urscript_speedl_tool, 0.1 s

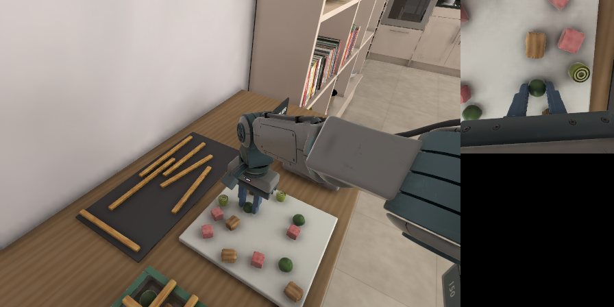R 69 508 443, 0 100 0, -82 0 57, 28. Base. Camera 537, 3 62 79, 100 -4 0

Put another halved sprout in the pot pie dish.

speedl(in_tool([-0.029, 0.000, -0.125, 0.00, 0.00, 0.00]), a=5)
rq_move(192)
set_base([0.000, 0.000, 0.00])
